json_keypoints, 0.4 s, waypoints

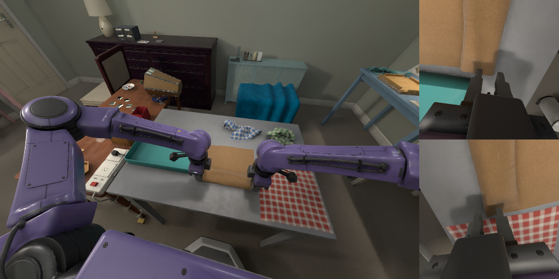R 399 -103 47, 0 0 -100, 100 4 0, 26. L 391 124 47, 0 0 -100, -100 -4 0, 26. Base. Camera 126 18 591, 64 15 -75, 23 -97 0
{"right": {"points": [398.7, -103.6, 167.1, 375.6, -104.1, 47.1, 422.0, -102.4, 47.1]}, "left": {"points": [391.1, 123.9, 167.0, 368.0, 123.5, 47.0, 413.9, 125.2, 47.0]}, "base": [0.0, 0.0, 0.000]}

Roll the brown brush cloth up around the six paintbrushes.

{"right": {"points": [399.1, -105.2, 138.1, 375.9, -105.6, 18.1, 422.3, -104.0, 18.1]}, "left": {"points": [389.9, 125.0, 137.7, 366.8, 124.4, 17.7, 412.7, 126.1, 17.7]}}
